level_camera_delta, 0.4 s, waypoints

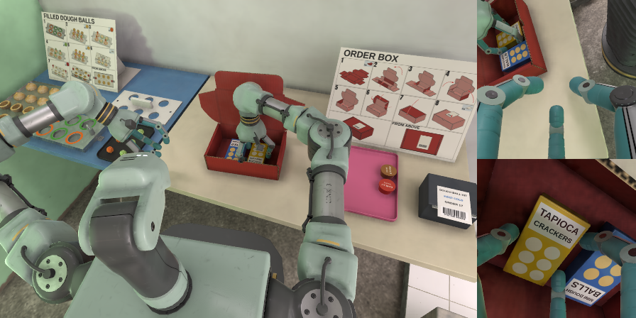R -16 766 683, 0 100 0, -97 0 25, 66, tips 0 -54 147, 30 19 146, -28 19 146. L -284 620 596, 66 75 -7, -16 5 -99, 34, tips 0 25 147, 22 -12 146, -22 -12 146. Base. Camera 1593, -6 76 65, 100 8 0

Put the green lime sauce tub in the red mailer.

R500500501500500499527t500498500i515507501m482508501 L501500500501500500501t500500500i501500500m499500500 B500500500
